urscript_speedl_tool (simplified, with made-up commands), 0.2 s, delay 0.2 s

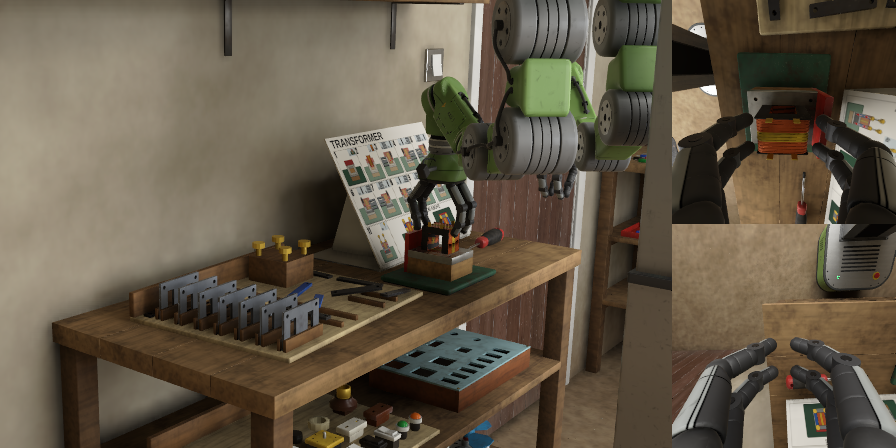R 511 399 2121, 0 100 0, -60 0 -80, 14, tips 18 -15 146, 18 15 146, -18 15 147, -18 -15 147. L 220 425 1863, 1 100 0, -80 1 60, 69, tips 18 43 146, 18 -43 147, -18 -43 146, -18 42 146. Base. Camera 536, 0 22 97, 100 -2 0

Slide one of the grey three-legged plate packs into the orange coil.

right: speedl(in_tool([0.000, 0.000, 0.000, 0.00, 0.00, 0.00]), a=5)
right: rq_move(226)
right: set_thumb([0.000, 0.000, 0.000])
right: set_index([0.000, 0.000, 0.000])
right: set_middle([0.000, 0.000, 0.000])
right: set_ring([0.000, 0.000, 0.000])
left: speedl(in_tool([0.000, -0.002, -0.048, 0.00, 0.00, 0.00]), a=5)
left: rq_move(117)
left: set_thumb([0.000, -0.005, 0.000])
left: set_index([0.000, 0.000, 0.000])
left: set_middle([0.000, 0.000, 0.000])
left: set_ring([0.000, 0.000, 0.000])
set_base([0.000, 0.000, 0.00])
